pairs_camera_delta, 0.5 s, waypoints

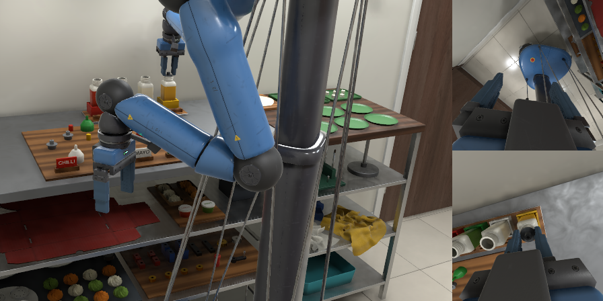R -216 -297 2074, -14 84 52, 92 -9 39, 28. L -240 99 1198, -7 92 38, 34 -33 88, 94. Base. Camera 673, 7 -92 -38

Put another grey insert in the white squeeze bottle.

R: position x=-15 y=-32 z=-34 rotation rx=+0.1 ry=-2.0 rz=-0.8 | L: position x=+0 y=+0 z=+1 | base forward=+0 left=+0 turn_left=+0.0
